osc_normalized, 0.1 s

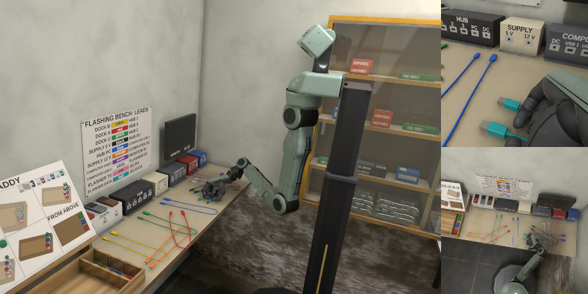R 485 -85 -2, 3 50 -87, 100 -6 0, 5, tips 23 39 128, 24 74 131, 8 52 90, -13 48 80. Base. Camera -84 1369 817, 33 -89 -31, -93 -37 7

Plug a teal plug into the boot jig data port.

[0.000, 0.000, 0.000, 0.000, 0.000, 0.000, 0.90, 0.000, 0.000, 0.000, 0.000, 0.000, 0.000, 0.000, 0.000, 0.000, 0.000, 0.000, 0.000, 0.000, 0.000, 0.000]
